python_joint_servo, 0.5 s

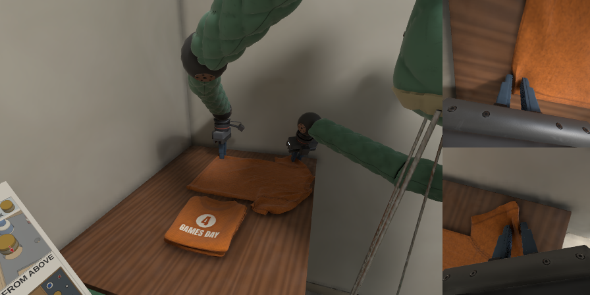R joints -8 -2 7 109 -14 -75 26, 616 -342 18, 39 -26 -88, -55 -84 0, 17. L joints 67 -5 -110 39 87 -63 -101, 873 -147 14, -2 3 -100, -48 87 4, 16. Torso joints 942. Base. Camera 26 562 501, 71 -59 -38, -65 -76 -4
right.servo_j([-0.136, -0.044, 0.120, 1.895, -0.242, -1.308, 0.457])
right.gripper.move(0.017)
left.servo_j([1.168, -0.095, -1.924, 0.688, 1.524, -1.098, -1.766])
left.gripper.move(0.016)
torso.move(0.942)
base.move(0.000, 0.000, 0.000)

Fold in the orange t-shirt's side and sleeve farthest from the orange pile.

right.servo_j([-0.129, -0.046, 0.118, 1.886, -0.244, -1.306, 0.459])
right.gripper.move(0.008)
left.servo_j([1.168, -0.085, -1.926, 0.704, 1.519, -1.100, -1.758])
left.gripper.move(0.007)
